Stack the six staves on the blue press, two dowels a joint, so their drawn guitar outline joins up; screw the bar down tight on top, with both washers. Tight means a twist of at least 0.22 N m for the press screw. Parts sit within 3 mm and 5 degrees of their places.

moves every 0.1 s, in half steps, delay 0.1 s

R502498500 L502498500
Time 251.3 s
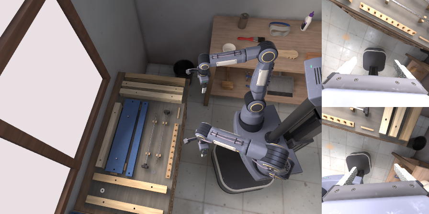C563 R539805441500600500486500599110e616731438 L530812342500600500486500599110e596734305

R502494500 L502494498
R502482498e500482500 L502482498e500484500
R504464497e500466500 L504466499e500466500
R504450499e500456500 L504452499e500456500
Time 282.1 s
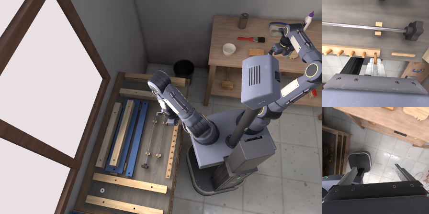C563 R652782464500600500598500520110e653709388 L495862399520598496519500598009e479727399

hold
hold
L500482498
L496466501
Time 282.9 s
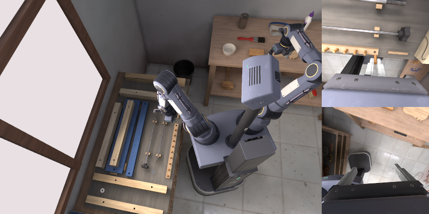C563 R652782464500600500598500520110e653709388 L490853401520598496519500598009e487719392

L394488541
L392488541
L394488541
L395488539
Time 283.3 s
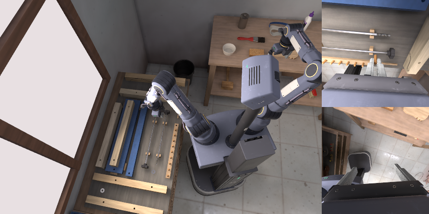C563 R652782464500600500598500520110e653709388 L468849410521598495519501598009e484721394

L395488539
L394488541
L396488540
L396488540
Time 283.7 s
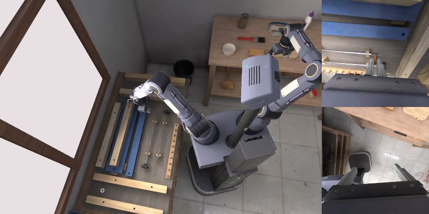C563 R652782464500600500598500520110e653709388 L446847419521598495519501598009e477728399

L395490539502500502500
L394490541
L396494540
L403496537
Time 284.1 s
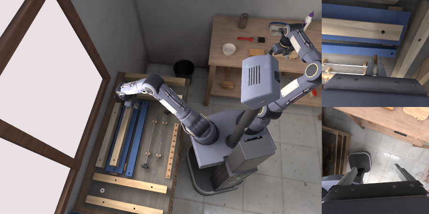C563 R652782464500600500598500520110e653709387 L424845427521598496519500598009e469740404

L428500526
L452500517
L479500508
hold
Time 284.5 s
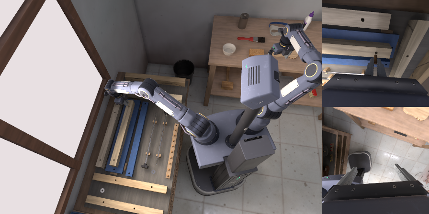C563 R652782464500600500598500520110e653709387 L408845433521598496519500598009e461755406

hold
hold
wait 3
L502496500
hold
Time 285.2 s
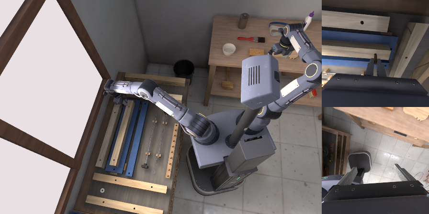C563 R652782464500600500598500520110e653709387 L407845434520598496519500598009e461756406

hold
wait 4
L507508497
L513518495
L515522495
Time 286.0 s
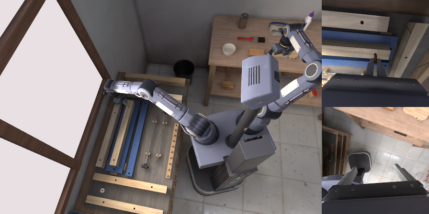C563 R652782464500600500598500520110e653709387 L407845434520598496519500598009e461756407

L509522496
L506522497
L502518498
L502510498
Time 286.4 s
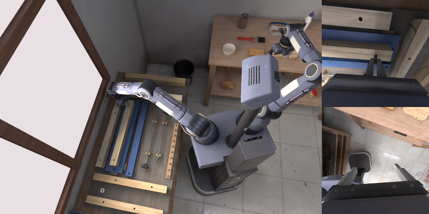C563 R652782464500600500598500520110e653709387 L409850433520598496519500598009e461756407

hold
hold
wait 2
L502504498
L502510498
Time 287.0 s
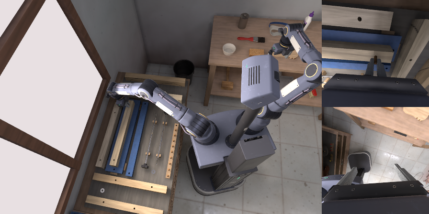C563 R652782464500600500598500520110e653709387 L409852433520598496519500598009e460757407

L502514498
L502514498500500500520
hold
hold
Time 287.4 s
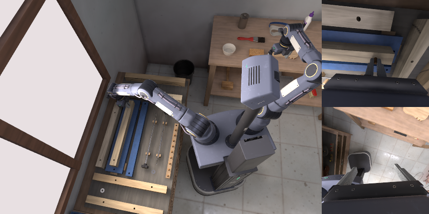C563 R652782464500600500598500520110e653709387 L409855433520598496519500598009e460759408

hold
hold
hold
L502496500
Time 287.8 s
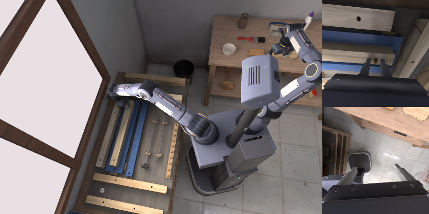C563 R652782464500600500598500520110e653709387 L409855433520598496519500598029e460759408

L502482500
L504464497
L511450482
L523448459
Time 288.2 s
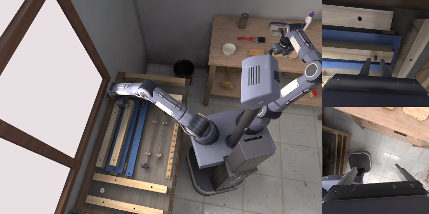C563 R652782464500600500598500520110e653709387 L410851433520598496519500598029e460757407

L538468432
L552494412
L556508402
L558510397
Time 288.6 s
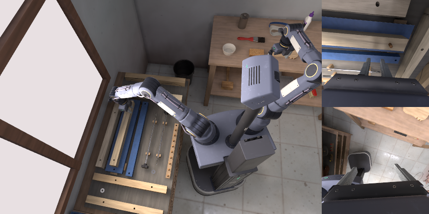C563 R652782464500600500598500520110e653709387 L418846418520598496519500598029e465743401

L556510398e518456464
L558510397
L558510401
L556508402
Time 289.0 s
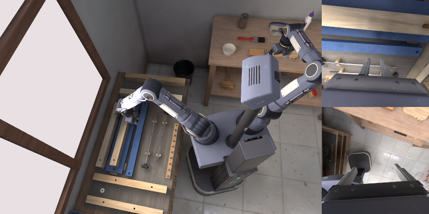C563 R652782464500600500598500520110e653708388 L430849397520598496519500598029e468733392

L558508397
L558510397
L558510397
L556510402
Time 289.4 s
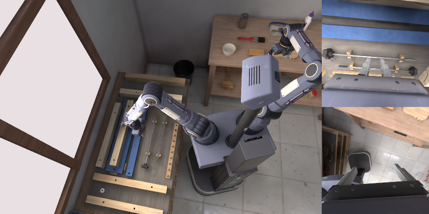C563 R652782464500600500598500520110e653709388 L442851376520598496519500598029e470727382

L556510400
L558510399
L558510397
L558510399
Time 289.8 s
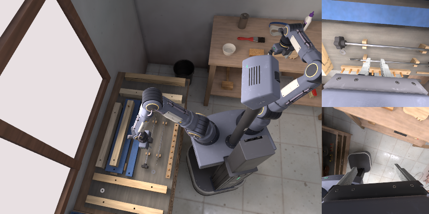C563 R652782464500600500598500520110e653709388 L453853355520598496519500598029e471725373

L556510402
L556510400
L556510400
L554512402
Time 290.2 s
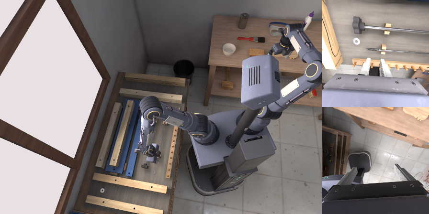C563 R652782464500600500598500520110e653709388 L465856334520598496519500598029e469726362

L555510404
L552510409
L541508429
L526504454
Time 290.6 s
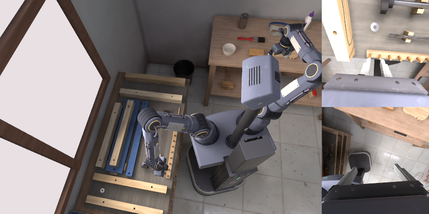C563 R652782464500600500598500520110e653709388 L476858315521598496519500598029e468729349

L512500479
hold
hold
L500500500
hold
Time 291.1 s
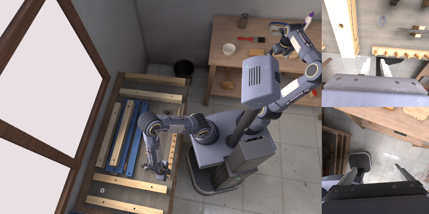C563 R652782464500600500598500520110e653709388 L478859310520598496520500598029e468730345

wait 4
L500500500
hold
hold
L500512500
L502524502
L502538502
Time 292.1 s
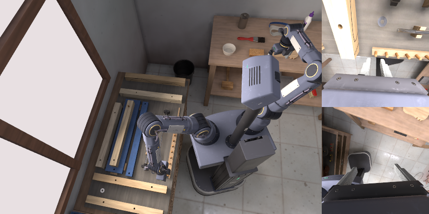C563 R652782464500600500598500520110e653708388 L478860310521598496519500598029e467731344

L502544500
L502540500
L500530500
L500516500
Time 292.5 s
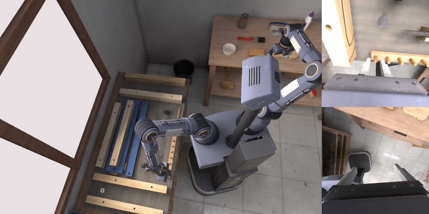C563 R652782464500600500598500520110e653709388 L478869311521598496519500598029e463737340

hold
hold
L500498500500500500472
hold
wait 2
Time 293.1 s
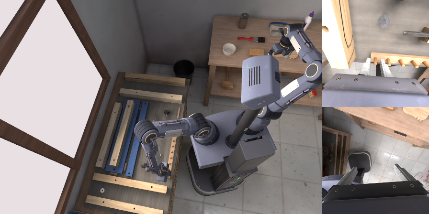C563 R652782464500600500598500520110e653709388 L478870311521598496519500598029e462739339

hold
hold
L502496500
L502482500
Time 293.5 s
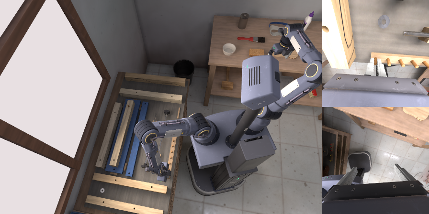C563 R652782464500600500598500520110e653709388 L478870311521598496519500598009e462739339

L502468500
L500458500
L500460500
L500474500
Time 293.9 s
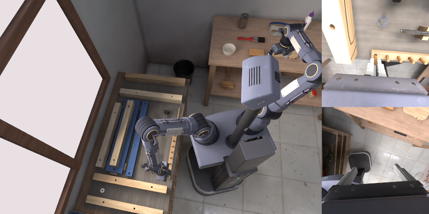C563 R652782464500600500598500520110e653709388 L478865311520598496519500598009e465734342

hold
hold
L502500500
L502496500
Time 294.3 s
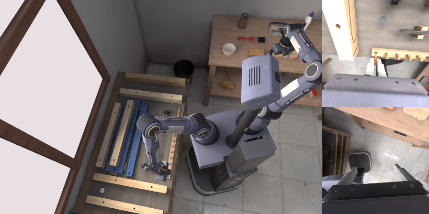C563 R652782464500600500598500520110e653709388 L478861311521598496519500598009e466732344

L500482500
L496468501
L475456509
L448452516
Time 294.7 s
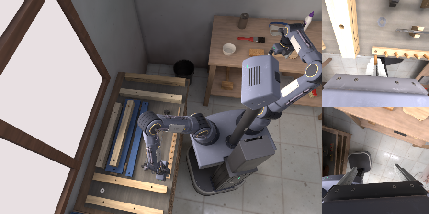C563 R652782464500600500598500520110e653709388 L477857311521598496519500598009e468729346

L419464522
L399480526
L390488529
L394490531
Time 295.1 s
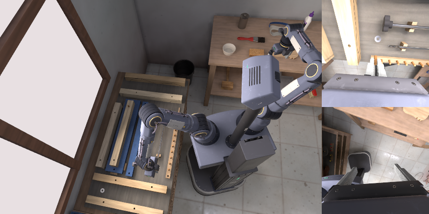C563 R652782464500600500598500520110e653709388 L459850316521598496519500598009e469727354

L392488531
L390488529
L394488529
L392488529
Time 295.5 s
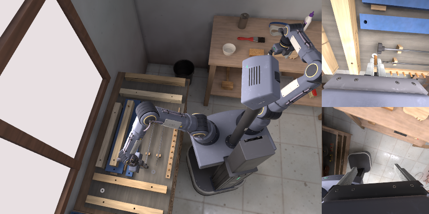C563 R652782464500600500598500520110e653709388 L437848322521598496519500598009e464731359

L392488529
L394490529
L394490531
L392490531
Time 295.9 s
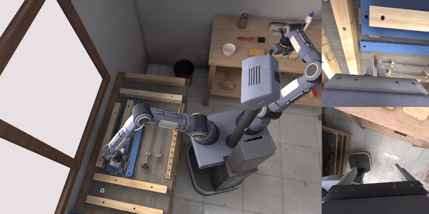C563 R652782464500600500598500520110e653709388 L413845329521598496519500598009e457740361

L397494528
L401496525
L424500519
L453500511
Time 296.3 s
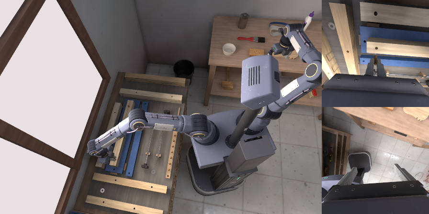C563 R652782464500600500598500520110e653709388 L392845335521598496519500598009e449754361

L478500504
hold
hold
hold
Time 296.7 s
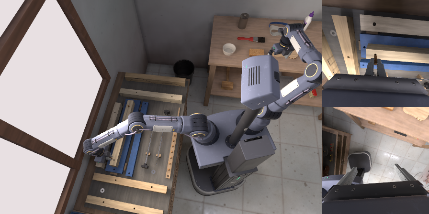C563 R652782464500600500598500520110e653709388 L388845336521598496519500598009e446761360

hold
hold
hold
L504496499
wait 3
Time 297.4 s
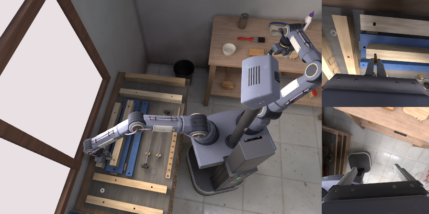C563 R652782464500600500598500520110e653709388 L388845336521598496519500598009e446761360

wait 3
L507506497
L513516495
L513522495
L508522498
L506522499
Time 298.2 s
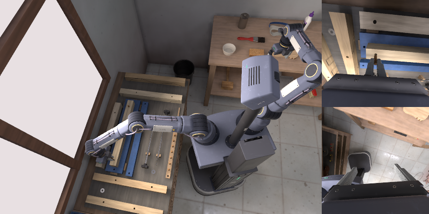C563 R652782464500600500598500520110e653709388 L390848335521598496519500598009e446761361

L504518499
L502510500
hold
hold
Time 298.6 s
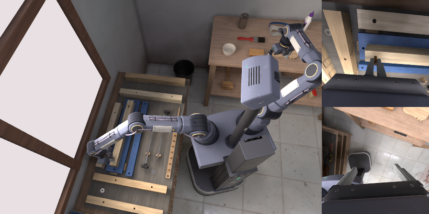C563 R652782464500600500598500520110e653709388 L390852335521598496519500598009e446762361

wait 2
L502504498
L502510498
L502514500
L502512500500498500520
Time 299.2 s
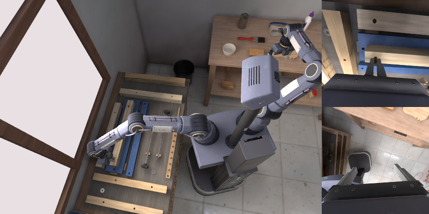C563 R652782464500600500598500520110e653709388 L390853335521598496519500598009e445763360

L502508500
hold
hold
hold
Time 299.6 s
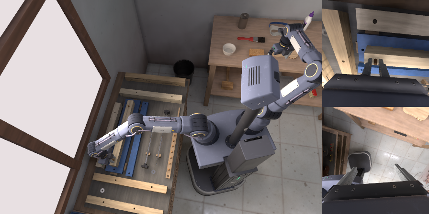C563 R652782464500600500598500520110e653709388 L390855335521598496519500598027e445765360

hold
L502496500
L502482500
L506466497500500500532
L522452479
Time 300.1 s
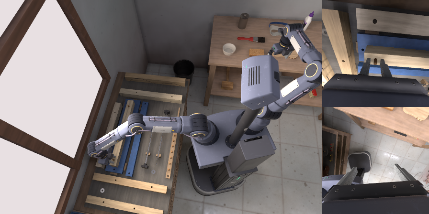C563 R652782464500600500598500520110e653709388 L390854335521598496519500598029e445764360

L543450461
L564464443
L576480430
L583490423e525454483
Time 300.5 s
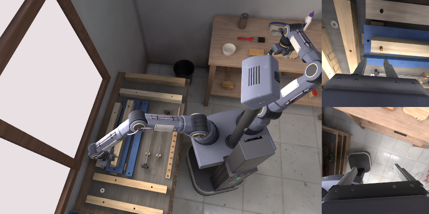C563 R652782464500600500598500520110e653708388 L398845328520598496519500598057e449753359

L583492423
L583492425
L582492427
L578492428
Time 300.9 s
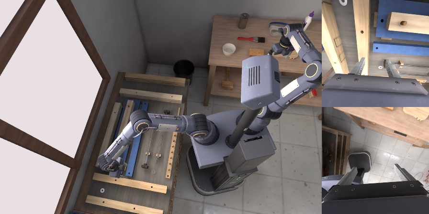C563 R652782464500600500598500520110e653708388 L415844312521598496519500598061e455744354

L574492431
L557494448
L537496468
L519498484
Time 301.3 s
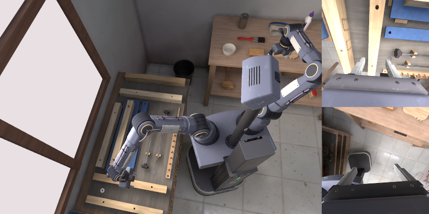C563 R652782464500600500598500520110e653708388 L429843299521598496519500598061e459739349

hold
hold
hold
hold
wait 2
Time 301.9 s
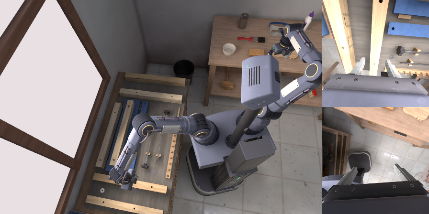C563 R652782464500600500598500520110e653708388 L431843297521598496519500598061e459739348

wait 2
L488506502501500506500
L469514506503500514500
L445532511504500522500
L433546513505502527500
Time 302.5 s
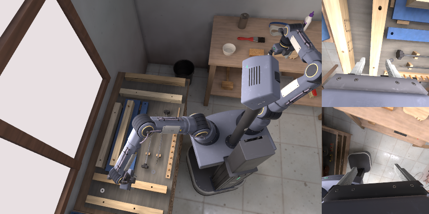C563 R652782464500600500598500520110e653708388 L427845298515599497519500598061e459740347

L443562513505502524500
L465568507503500516500
L485568505
L496562501501500504500
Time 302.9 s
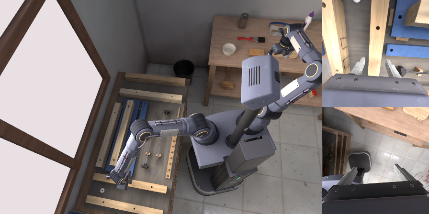C563 R652782464500600500598500520110e653708388 L416858300501600500519499598061e456746343

L502552500
L502540500
L500520500
hold
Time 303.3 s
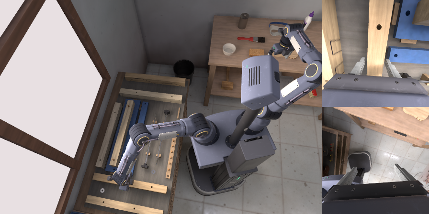C563 R652782464500600500598500520110e653708388 L416868300500600501519499598061e453753341

L502498500
L502498502500500500460
L502498502500500500460
L502498500500500500460
L502498500500500500460
